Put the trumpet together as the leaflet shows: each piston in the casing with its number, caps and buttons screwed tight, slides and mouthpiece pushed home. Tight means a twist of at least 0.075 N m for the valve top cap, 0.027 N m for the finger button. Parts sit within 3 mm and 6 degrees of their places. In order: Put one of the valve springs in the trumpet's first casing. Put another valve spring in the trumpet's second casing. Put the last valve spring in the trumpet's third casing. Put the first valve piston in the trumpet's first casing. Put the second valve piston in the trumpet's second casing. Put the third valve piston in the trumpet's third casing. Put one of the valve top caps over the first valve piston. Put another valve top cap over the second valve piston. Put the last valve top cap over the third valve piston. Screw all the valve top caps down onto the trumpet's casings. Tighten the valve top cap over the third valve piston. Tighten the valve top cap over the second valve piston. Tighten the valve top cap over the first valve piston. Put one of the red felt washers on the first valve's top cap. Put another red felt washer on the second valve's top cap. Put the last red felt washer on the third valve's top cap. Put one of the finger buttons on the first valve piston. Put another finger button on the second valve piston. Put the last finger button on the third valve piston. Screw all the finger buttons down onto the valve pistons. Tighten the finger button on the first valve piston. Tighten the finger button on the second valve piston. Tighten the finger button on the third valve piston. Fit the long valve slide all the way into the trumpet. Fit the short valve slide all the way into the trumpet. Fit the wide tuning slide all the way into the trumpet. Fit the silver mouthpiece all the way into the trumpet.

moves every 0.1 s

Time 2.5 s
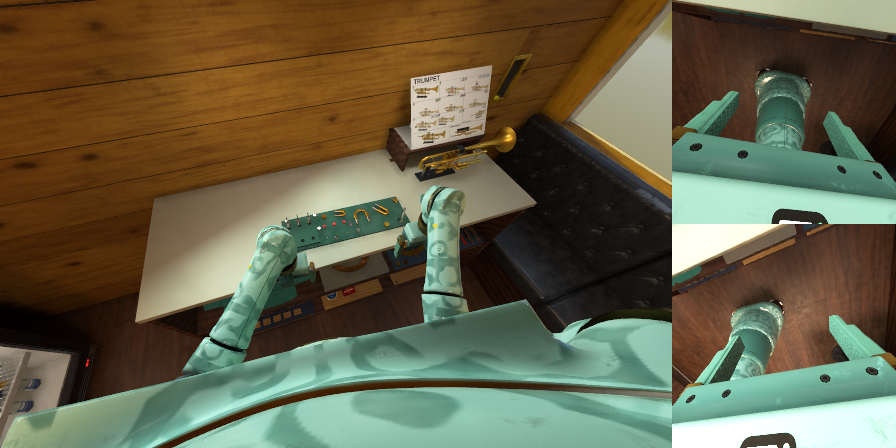C555 R561656328500600500598500520110e550613257 L471664306501600500598499520110e445613238 E488555

hold
R502493501500498494500 L498497501503505502500
R507483502501496485500 L494493504507512506500
R511475504502493476500 L489491506512519510500
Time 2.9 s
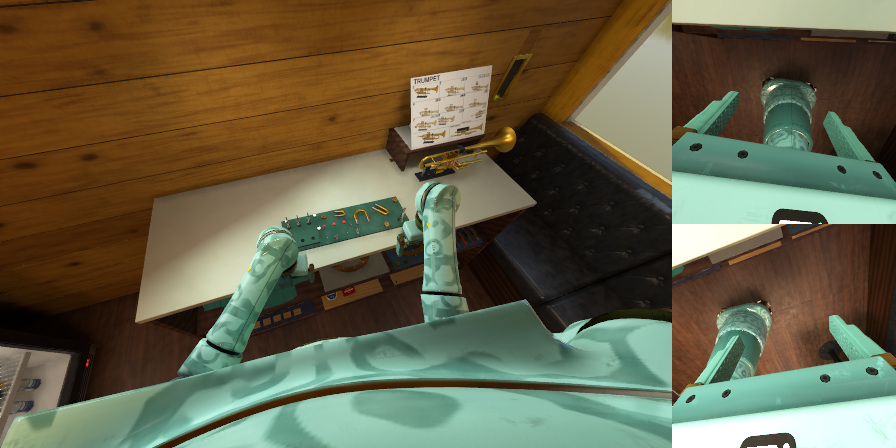C555 R563651328514599502596486523110e551613257 L469662307495600507600504508110e442613237 E488555

R514470506502491468500 L487490509515525513500
R515465507501490464500 L486490510517528515500
R514463506500490464500 L486490511517529515500
R513459505498491463500e488498504 L486489511517530515500e452490501
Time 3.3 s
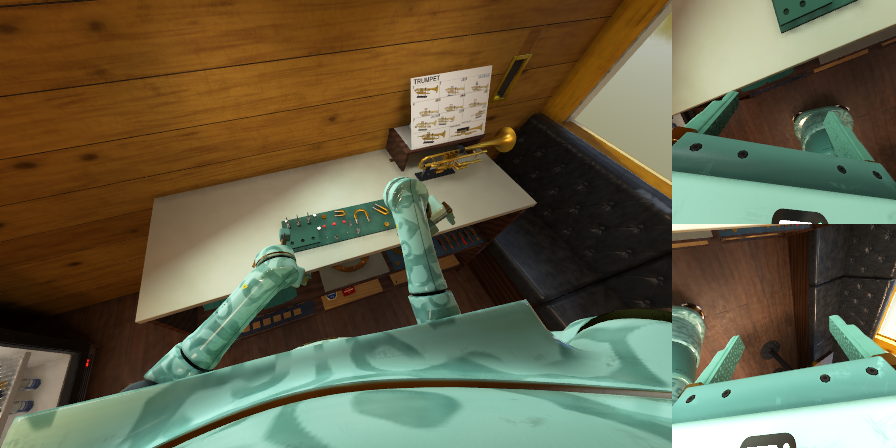C555 R569636331561579508572440536110e550613258 L463657311483591537591529471110e428612235 E488555

R512454504496493462500e489497506 L486488510517530514500
R509449503495496462500e492497508 L486487509516530514500
R507447500493498462500e495497508 L487486508515531514500
R505446498491500462500e495497508 L488485508514531513500
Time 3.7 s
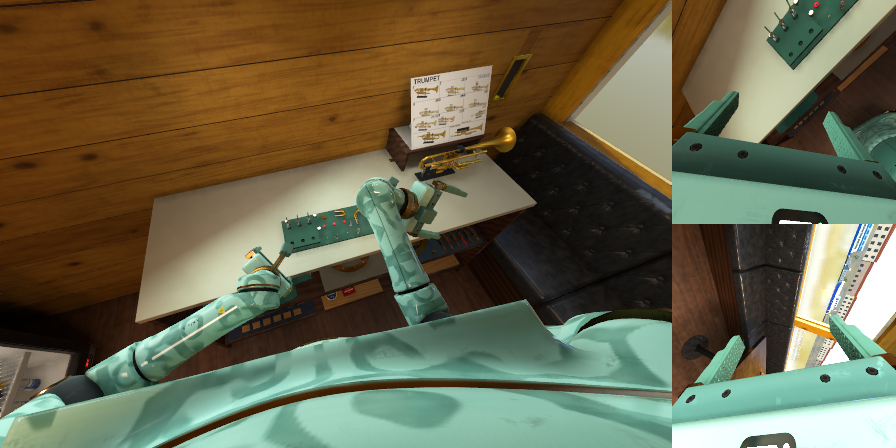C555 R573614331593535507528416545110e547612261 L458651315489575565562556445110e408605237 E488555

R502444496490503462500e495497508 L487484507514531513500
R498443493489507463500e495497508 L487483506514532514500
R495443491489511464500e495497509 L487483504513532514500
R491444489489514464500e495497508 L487482503513532514500
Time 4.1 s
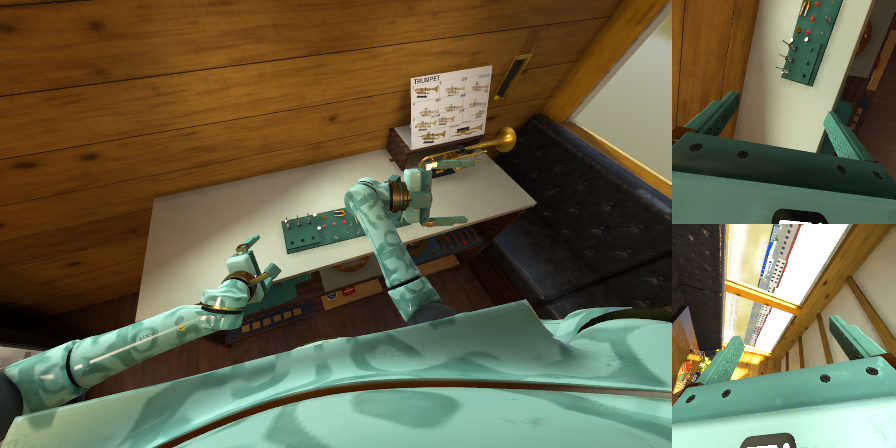C555 R572590328598483495489420558110e545610264 L452644318509560579519577439110e390592238 E488555

R488445488489516465500e497497505 L488480503512532514500
R485446486490520467500e498497506 L487479501512533515500
R482450484493524470500e498496509 L487479500511533515500
R478453482496527472500e496495510 L487479499511533515500
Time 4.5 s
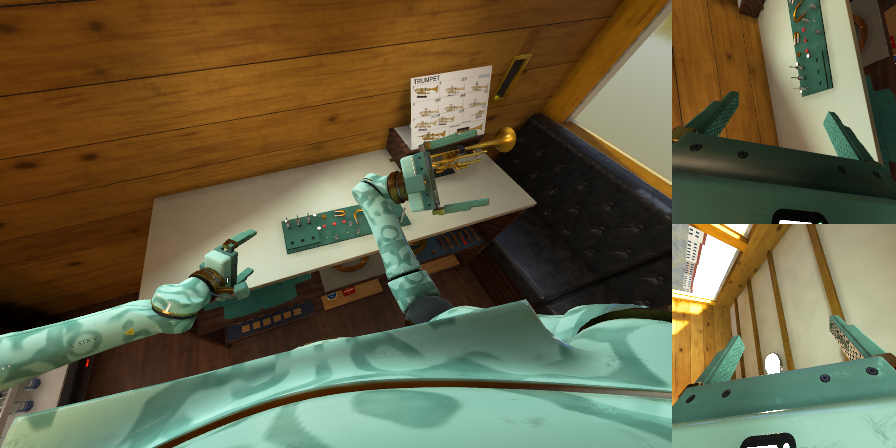C555 R564568322575440472476437574110e544609267 L447636318535551579473586456110e376576237 E488555

R476457483498528474500e500496510 L486478498511532514500
R474461482500531476500e502496512 L485477496511532515500
R474466482504533479500e501495515 L484476495511532515500
R474471482509534481500e502493517 L484475494510532516500
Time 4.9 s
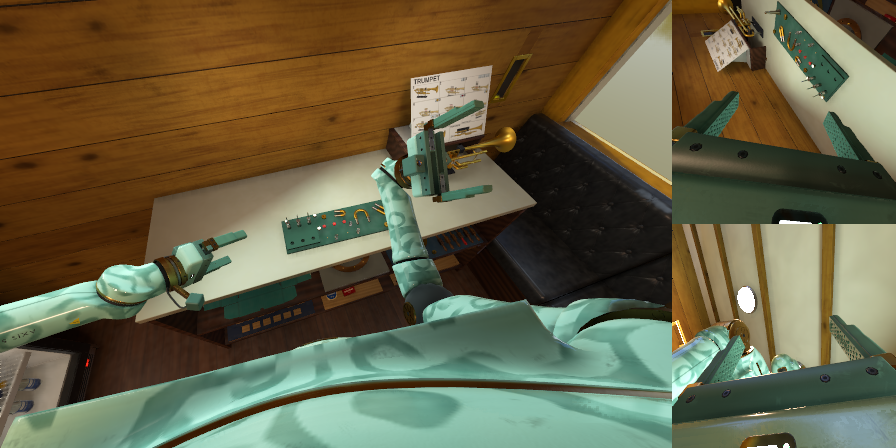C555 R553552314532423445492440580110e543607272 L440626315558550564440580492110e369561234 E488555

R474476484512533484500e507493519 L483475493510532516500
R475480486515532486500 L482474493510532516500
R477484486518531488500 L482475491509532517500
R480490488522529490500e540491523 L481473490509532518500
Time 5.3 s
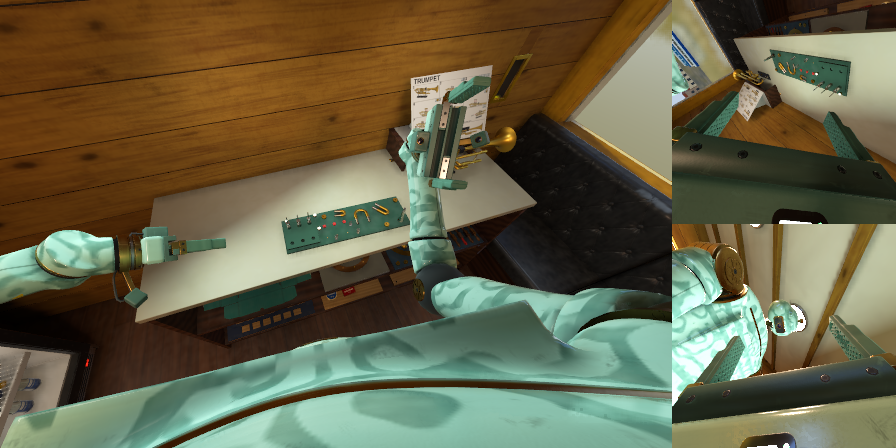C555 R542544308488437424512423562110e549604280 L432616311570559541428560535110e365548232 E488555

R485496491525525493500e559487525 L480473490508531518500
R489501494529523494500e572478527 L479472490508532519500
R491505496531522495500e575469524 L478471489507532520500
R495508498534518496500e573458522 L476471489507531520500
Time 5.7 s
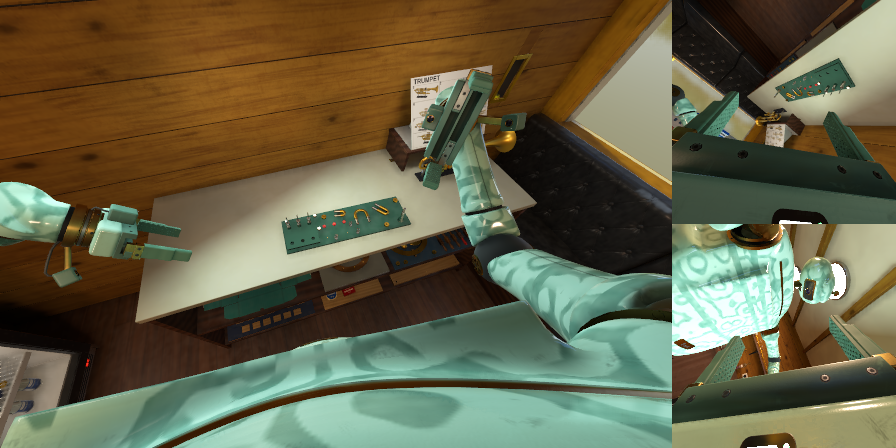C555 R536545305457475413519404519110e576596291 L422605305564575518440534573110e364540230 E488555

R499511500537512497500e569447521 L475470489507531520500
R503513502537507498500e557444517 L475469489507531520500
R507514505536505498500e544449509 L475468489507531520500
R512516508537501499500e536451505 L474468489507531521500
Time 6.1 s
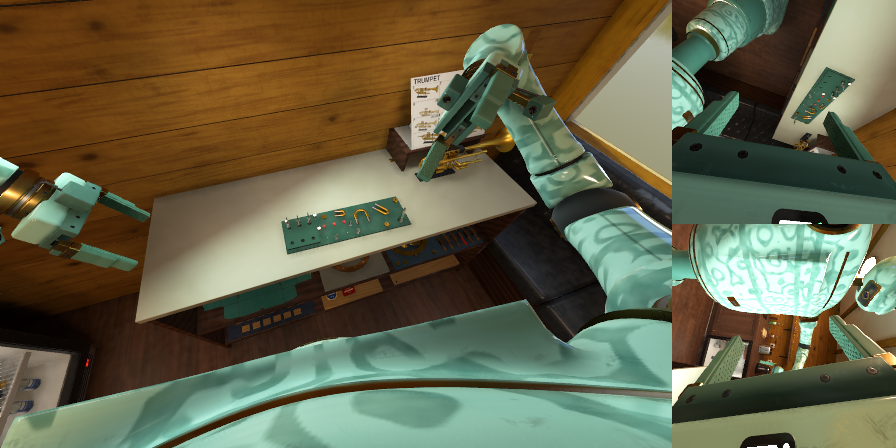C555 R538551307448523418515408464110e600574298 L411592300543590503473510596110e364533230 E488555

R517519510537496498500e532449502 L474468489506531521500
R521520513537493498500e528452498 L474467490505531522500
R524520515536490497500 L474467491505531522500
R526520517535487496500 L478470493504527519500
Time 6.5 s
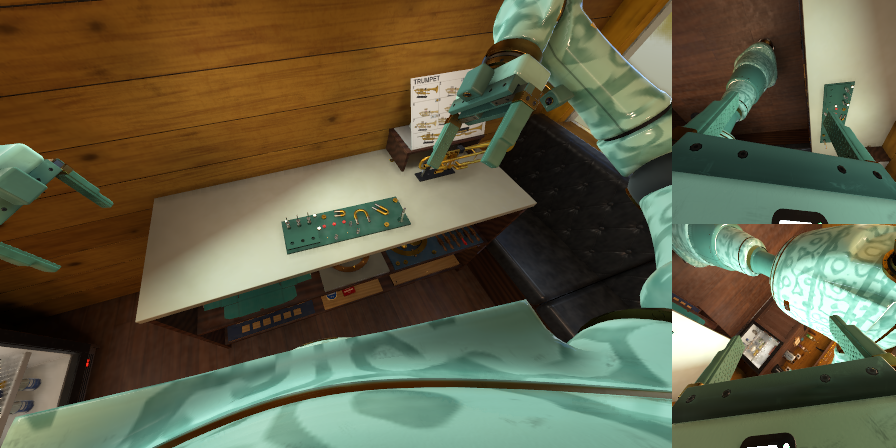C555 R547560313459566436520439424110e612554297 L399579295512599498516500599110e365526229 E488555

R528519518535485496500 L483473495503521515500
R530519520533482495500 L490481498502513510500
R531518521531479493500 L496491500
R531516523530477491500 L500497501
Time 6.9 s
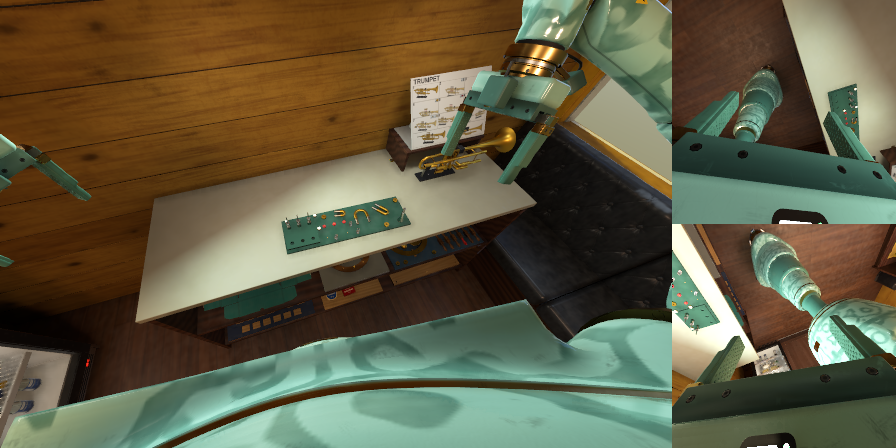C555 R560569322480592467541477412110e619543293 L395573294500600500531500595110e365523228 E488555

R531514523529476489500
R528510521525477490500
R523505517520481492500
R514502511513488494500
